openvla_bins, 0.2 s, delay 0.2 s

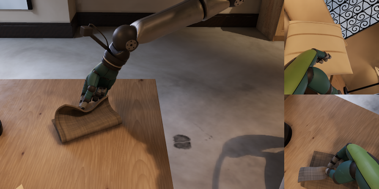R -165 31 819, -35 91 -24, -41 8 91, 0, tips 16 38 124, 17 54 124, 7 45 62, -10 43 56, -22 42 51. L 179 210 165, -70 -46 54, 71 -47 52, 96, tips 15 12 123, 21 -106 124, 4 -106 125, -13 -107 122, -28 -104 102. Camera 1097, 2 -86 -52

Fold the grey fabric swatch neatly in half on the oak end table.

128 129 130 127 128 127 0 128 128 128 128 128 128 128 128 128 128 128 128 128 128 128 128 128 128 128 128 128 255 128 128 128 128 128 128 128 128 128 128 128 128 128 128 128
